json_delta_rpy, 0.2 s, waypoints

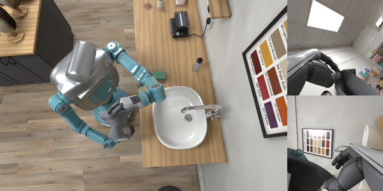R 450 -72 1092, -34 63 70, 90 44 4, 43, tips 15 18 125, 21 76 126, 4 76 126. L 443 -76 1487, -25 -87 -43, 20 38 -90, 0, tips 19 -49 121, 22 -61 123, 4 -45 125. Camera 671 -85 2260, -22 20 -95, 75 66 -4

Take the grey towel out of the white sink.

{"right": {"position": {"x": -7.0, "y": 12.8, "z": 13.9}, "rotation": {"roll": 1.5, "pitch": 0.6, "yaw": -0.9}, "thumb": {"thumb_x": 0.1, "thumb_y": -0.6, "thumb_z": 0.1}, "index": {"index_x": 0.0, "index_y": 0.3, "index_z": 0.0}, "middle": {"middle_x": 0.0, "middle_y": -0.1, "middle_z": 0.1}}, "left": {"position": {"x": 0.3, "y": 0.2, "z": -0.2}, "rotation": {"roll": 0.0, "pitch": 0.0, "yaw": 0.2}, "thumb": {"thumb_x": 1.2, "thumb_y": -26.4, "thumb_z": -16.5}, "index": {"index_x": -1.1, "index_y": 14.2, "index_z": -6.1}, "middle": {"middle_x": 0.8, "middle_y": 11.0, "middle_z": -7.0}}}
